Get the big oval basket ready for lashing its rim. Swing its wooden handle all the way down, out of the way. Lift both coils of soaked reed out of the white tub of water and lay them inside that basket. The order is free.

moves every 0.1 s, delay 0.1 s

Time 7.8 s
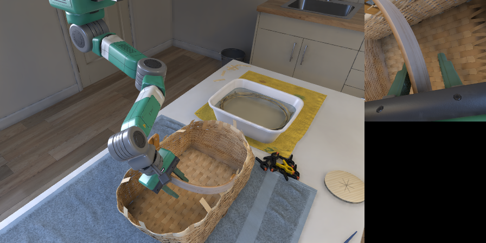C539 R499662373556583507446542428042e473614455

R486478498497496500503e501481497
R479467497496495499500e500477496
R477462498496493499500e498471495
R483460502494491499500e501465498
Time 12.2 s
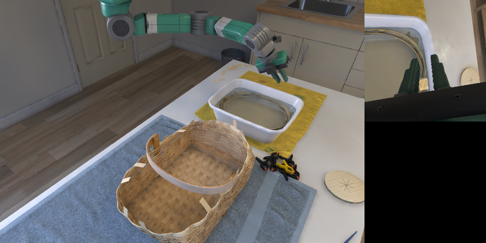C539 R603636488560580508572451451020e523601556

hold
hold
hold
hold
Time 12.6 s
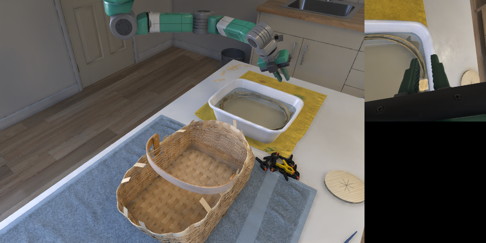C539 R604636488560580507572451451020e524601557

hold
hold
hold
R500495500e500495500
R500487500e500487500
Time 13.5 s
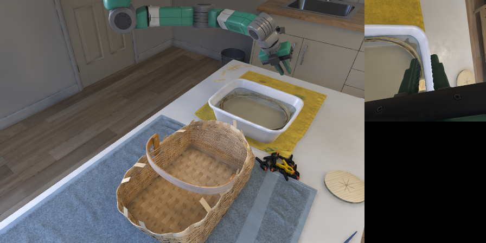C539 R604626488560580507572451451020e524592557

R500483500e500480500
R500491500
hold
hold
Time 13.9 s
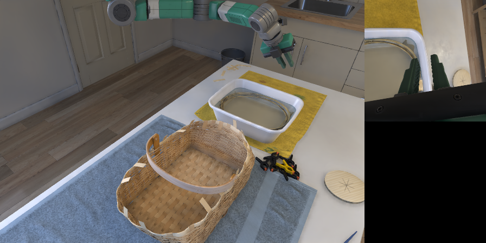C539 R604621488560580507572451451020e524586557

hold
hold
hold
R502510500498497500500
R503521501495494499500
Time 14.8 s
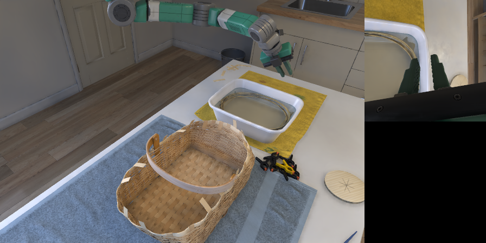C539 R606635489560580507577445468020e523597557

R507547503490486498500
R507546503489487498500
R507546503489487498500
R507544503490487498500
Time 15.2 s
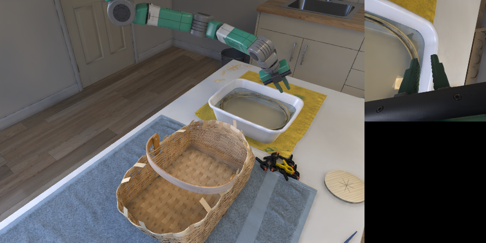C539 R609654490560579507580440491020e521608555

R506537503492489498500
R504526502494492498500
R502514501
hold
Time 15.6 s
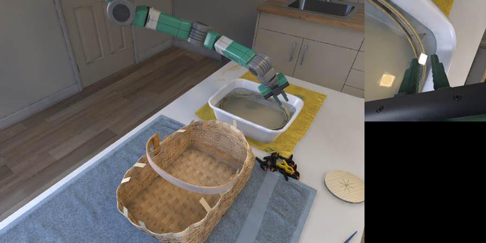C539 R611667491561579507578438508020e519615553

hold
hold
hold
R505506501500499500500
R511514501
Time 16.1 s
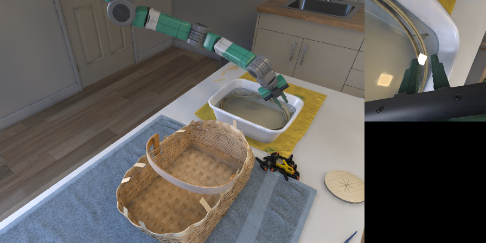C539 R611668491561579507578438509020e519615552

R513518501500499500500
R513517502500499500500
R511515502
R510514501
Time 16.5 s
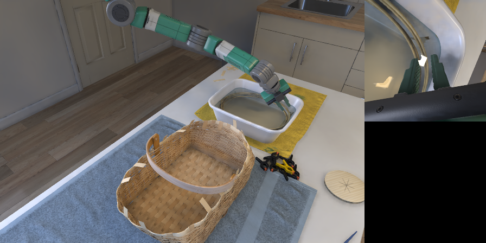C539 R616675492561579508578438510020e518616545

R509512501
R508511501
R505506501
R502503500
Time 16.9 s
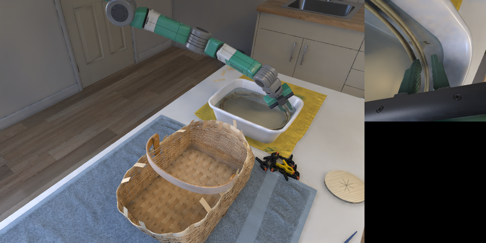C539 R620679492561579508578438510020e518616541

hold
R500500500500500500480
hold
hold
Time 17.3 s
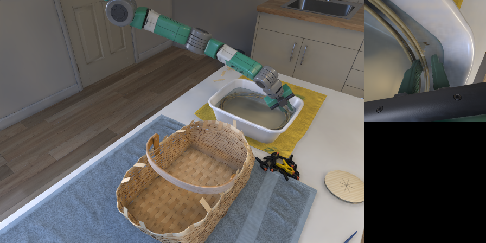C539 R620680492561579508578438510006e518616541

hold
hold
hold
R497489500
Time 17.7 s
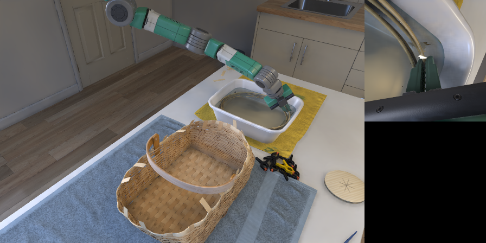C539 R620680492561579508578438510004e518616541

R494477499
R492467499
R490462498
R488457498e505483520
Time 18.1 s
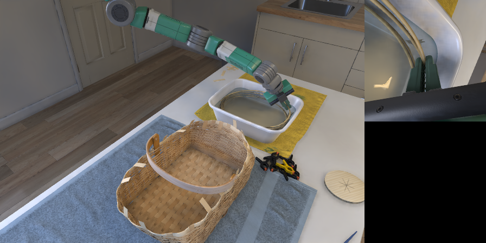C539 R618670492561579508578438510004e519613547

R487455499
R486452498
R485450497
R484448497
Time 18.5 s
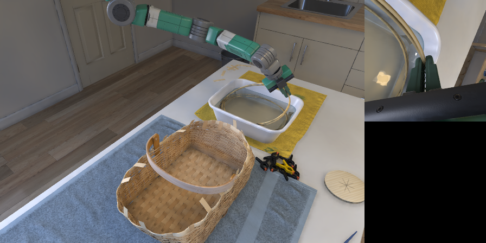C539 R613655491561579508578438510004e521608553

R484448498
R484447498
R484446497500501500500
R485446496500503499500
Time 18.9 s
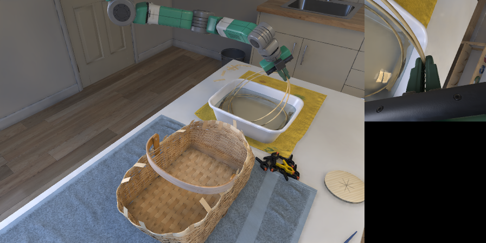C539 R606631490561579508578438510004e523598558

R485446496500504499500
R485446496500505499500e502472505
R486446496500505498500e501472505
R486445496500507497500
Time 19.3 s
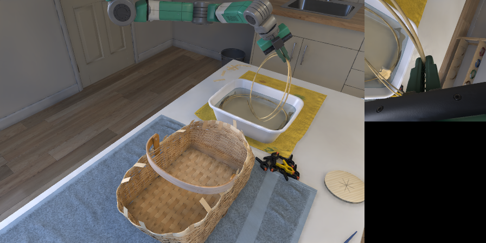C539 R599610489563578504577437505004e523587560

R487446495500508497500
R487446495500509497500
R487446494500510497500
R487446495499510497500
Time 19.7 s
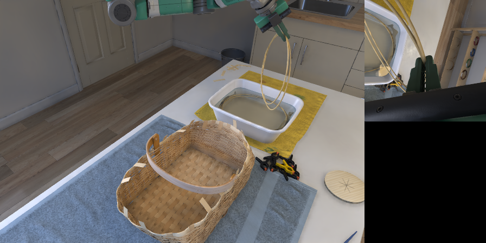C539 R594588487566575497575434497004e523577562

R488449495499509497500
R490457496500508497500
R493469496500506498500
R496483498
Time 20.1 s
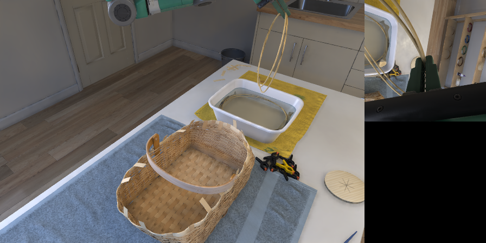C539 R589570485568573489572431488004e522569562

R499494499500501499500
hold
hold
hold
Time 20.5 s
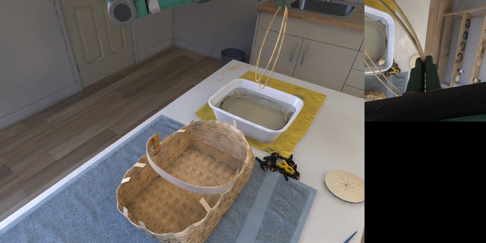C539 R589567485568572488571431487004e522568562

hold
hold
hold
hold
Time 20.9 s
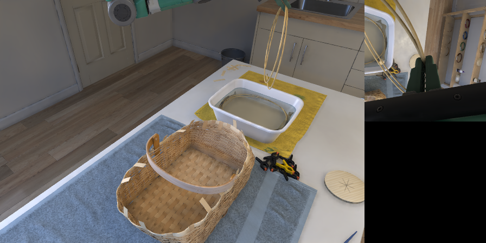C539 R589567485568572488571431487004e522568562

hold
hold
hold
hold
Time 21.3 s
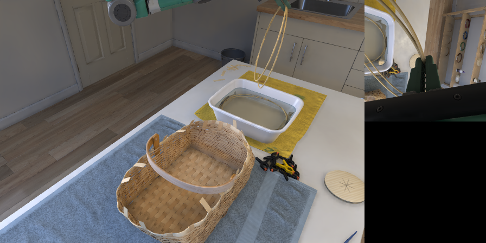C539 R589567485568572488571431487004e522568562

hold
hold
hold
hold
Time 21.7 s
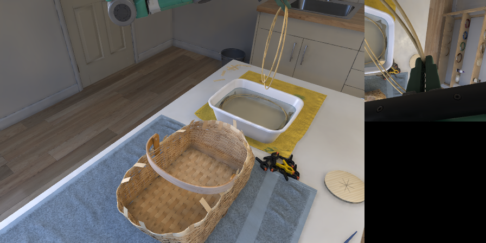C539 R589567485568572488571431487004e522568562

hold
hold
hold
hold
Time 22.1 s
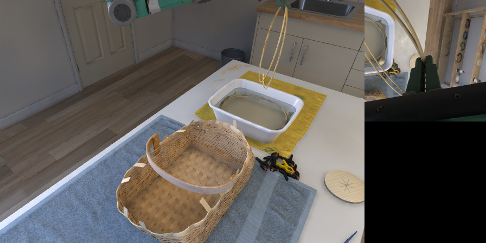C539 R589567485568572488571431487004e522568562

hold
hold
hold
hold
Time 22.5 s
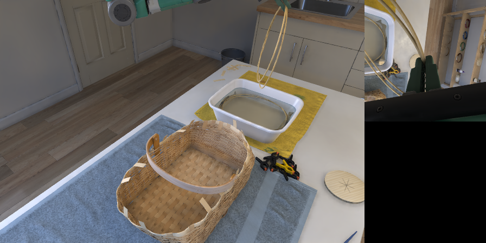C539 R589567485568572488571431487004e522568562

hold
hold
hold
R491500490500502500500
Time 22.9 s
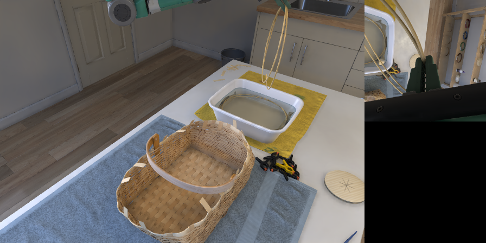C539 R589567485568572488571431487004e522568562

R482500478500504500500
R472499465500505500500
R467499458500506500500
R463499454500508500500
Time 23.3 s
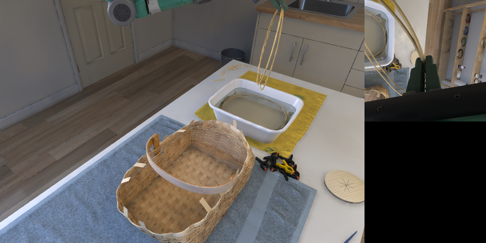C539 R581567475567572484570431483004e522567556

R462500453500508500500
R462500453500508500500
R462500453499508500500
R462500454499508500500
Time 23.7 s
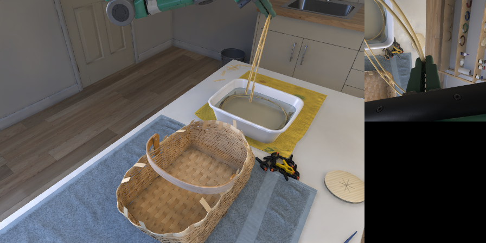C539 R566567457565572477568431476004e522566545

R462499453500508500500
R462499453500507500500
R462499453500507500500
R462500454499508500500
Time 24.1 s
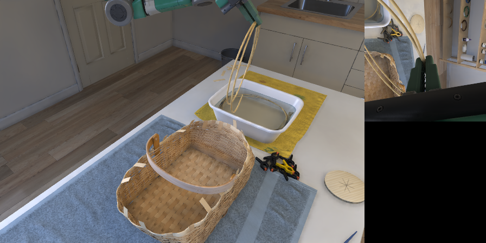C539 R551566439563572471565431469004e519564531

R462500453499508499500
R462499454500508499500
R462500454500508500500
R462504455500508500500
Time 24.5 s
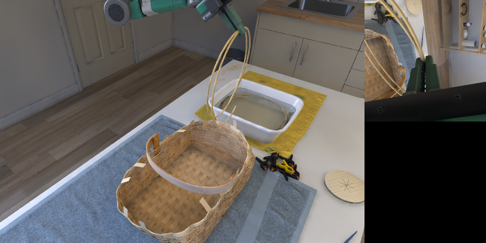C539 R536566420560572464561431462004e514562516

R463511457500507500500
R467523466500506501500
R473536475500505501500
R481546488500503501500
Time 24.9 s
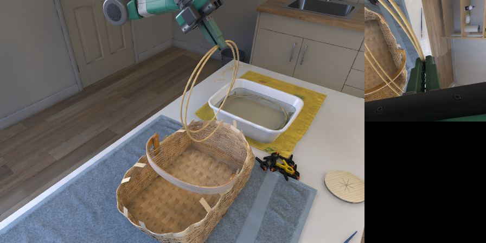C539 R522573405555573459558431457004e510565505

R488551496501501501500
R492554503501500502500
R494554504501500502500
R494554505501501502500
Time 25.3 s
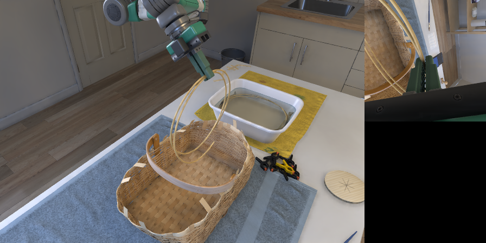C539 R517593403553574459559433455004e512576506

R495553504
R496553503501500502500
R498553499502500502500
R503552494502500502500
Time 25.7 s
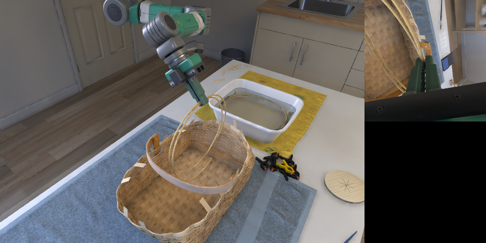C539 R515614404551576460560435454004e514588508

R508551488502500503500
R513549483502500503500
R516546479503500503500
R517545478503500503500
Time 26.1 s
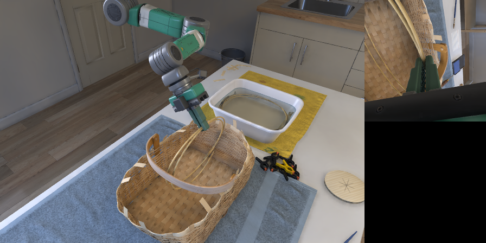C539 R519634399548579463563439452004e511597504

R516544479502500503500
R513545482502500503500
R509543485502500503500
R505542487502500503500
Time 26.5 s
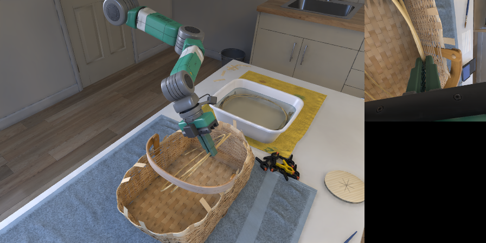C539 R525652391545583466565444449004e504604497

R503541489501500503500
R501540492501500503500
R499539494502500502500
R498539494502500502500
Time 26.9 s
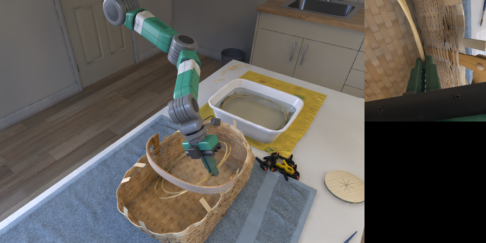C539 R526668387541585468567448448004e498610492

R498538494502500502500
R499534495501500502500
R499528496501499502500
R499516498
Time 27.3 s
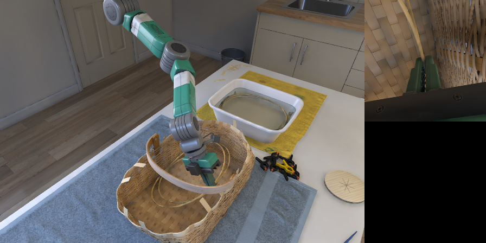C539 R525683385539587470569451446004e490614486

R499506499
hold
hold
hold
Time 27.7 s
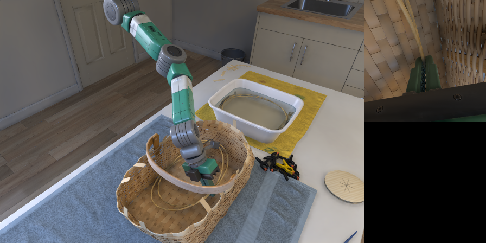C539 R525686385539587470569451447004e489615485

hold
R500500500500500500531
hold
hold
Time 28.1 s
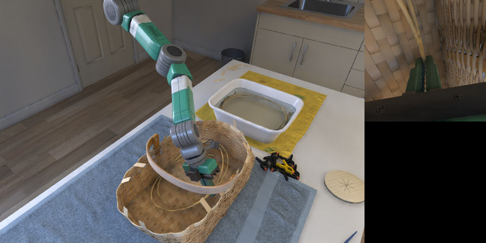C539 R525686385539587470569451447014e489615485

hold
hold
hold
R499498501500500500504
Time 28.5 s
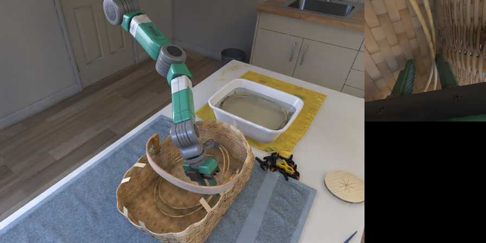C539 R525686385539587470569451447035e489615485

R498488502
R497476503500500500504
R497466505
R496460507
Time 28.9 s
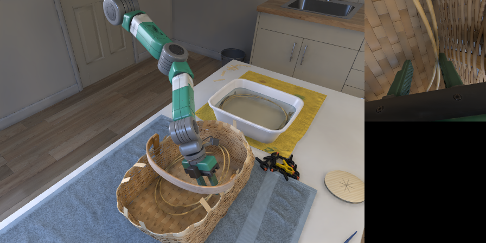C539 R524679385539587470569451447043e494612488

R497454509e521479513
R499451511
R502448514
R504446518500500501503
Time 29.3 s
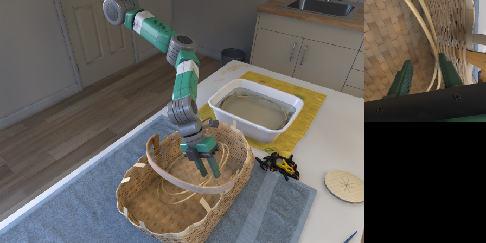C539 R523661389539587470569451447043e502604494

R509447522500499500500
R514451528500497500500
R522462535500494499497
R530473542500491498495
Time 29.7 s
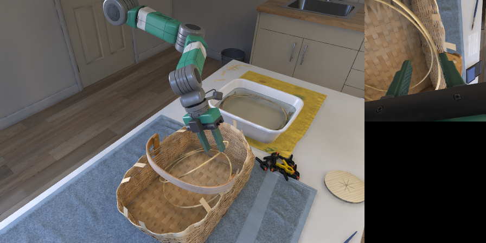C539 R527641399540587470570450449045e511596504

R536486546500489497500
R539495547500488497500
R540501547499488497500
R539502548499488497496
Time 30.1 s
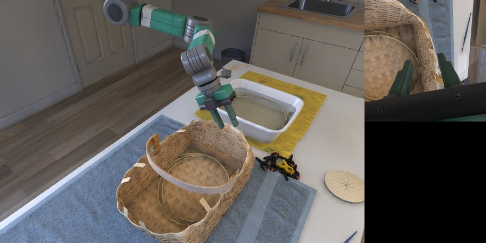C539 R541636417547585476575447460041e518596519

R539501548499488497500
R539501548499488497500
R540502548499487497500e508499535
R539502548500488497496
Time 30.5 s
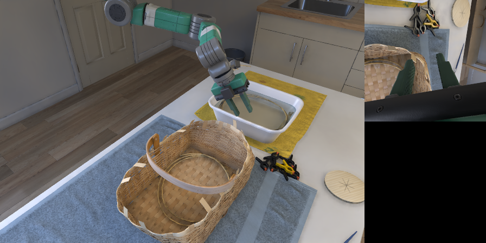C539 R556636436554582483578443473037e522597534

R539501547500488497500
R538502547499488497500
R538506546499488497500
R538511545499489498500
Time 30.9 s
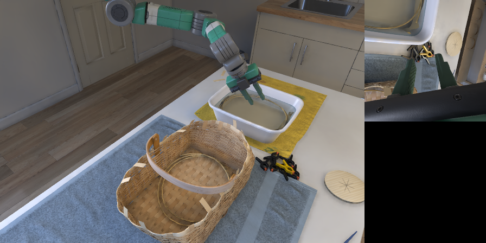C539 R572637454559580491579440487033e523598546

R538517543500489498500
R538522542500490498497
R536529538500491499500
R535534535500492499500
